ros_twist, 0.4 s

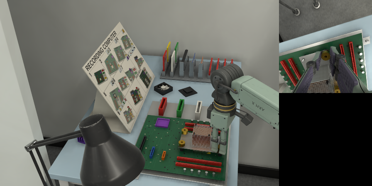R 510 160 64, 0 0 -100, 29 96 0, 21. Base. Camera 509 1024 809, 24 -81 -54, -97 -25 -5

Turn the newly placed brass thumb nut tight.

twist: {linear: {x: 0.001, y: 0.000, z: 0.000}, angular: {x: -0.01, y: -0.02, z: 1.50}}
gripper: {position: 0.034}
cmd_vel: {linear: {x: 0.000, y: 0.000}, angular: {z: 0.000}}
